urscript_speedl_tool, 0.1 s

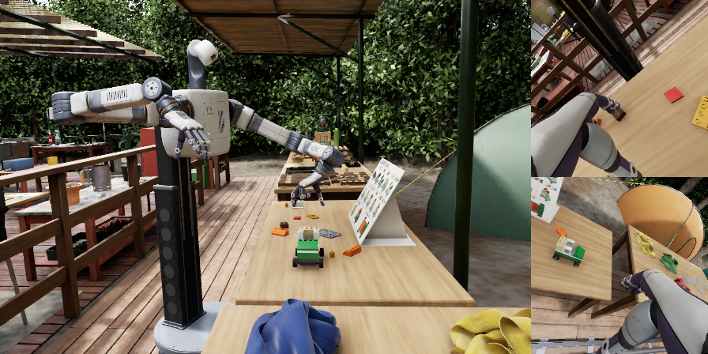R -222 111 1199, 0 100 0, 88 0 -47, 96, tips 15 -12 123, 21 106 124, 4 106 125, -13 107 122, -28 104 102. L 166 371 1661, 0 100 0, 99 0 -15, 96, tips 15 13 123, 24 -106 124, 6 -106 125, -10 -40 66, -21 -39 60. Base. Camera 468, -1 15 99, 100 4 0

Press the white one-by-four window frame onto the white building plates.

speedl(in_tool([0.000, 0.000, 0.000, 0.00, 0.00, 0.00]), a=5) # right
rq_move(0) # right
set_thumb([0.000, 0.000, 0.000]) # right
set_index([0.000, 0.000, 0.000]) # right
set_middle([0.000, 0.000, 0.000]) # right
set_ring([0.000, 0.000, 0.000]) # right
set_little([0.000, 0.000, 0.000]) # right
speedl(in_tool([0.000, 0.000, 0.000, 0.00, 0.00, 0.00]), a=5) # left
rq_move(0) # left
set_thumb([0.000, 0.000, 0.000]) # left
set_index([0.000, 0.000, 0.000]) # left
set_middle([0.000, 0.000, 0.000]) # left
set_ring([0.000, 0.000, 0.000]) # left
set_little([0.000, 0.000, 0.000]) # left
set_base([-0.050, 0.111, 0.00])
